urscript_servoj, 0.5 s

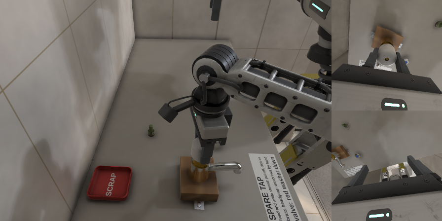R joints 118 12 -89 85 117 -99 75, 402 2 322, 0 0 -100, 0 -100 0, 110. L joints 74 72 -70 101 86 -95 -140, 420 386 132, 0 0 -100, 23 -97 0, 46. Torso joints 435. Base. Camera 463 725 526, 9 -76 -64, -99 -12 0
servoj([2.0636, 0.2172, -1.5609, 1.4808, 2.0432, -1.7230, 1.3042]) # right
rq_move(0) # right
servoj([1.2897, 1.2619, -1.2217, 1.7541, 1.5077, -1.6657, -2.4380]) # left
rq_move(148) # left
set_torso([0.435])
set_base([0.000, 0.000, 0.0000])

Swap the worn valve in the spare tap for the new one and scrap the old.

servoj([2.0631, 0.2153, -1.5615, 1.4777, 2.0429, -1.7235, 1.3029]) # right
servoj([1.2378, 1.2615, -1.2413, 1.7492, 1.4811, -1.5993, -2.4431]) # left
rq_move(171) # left
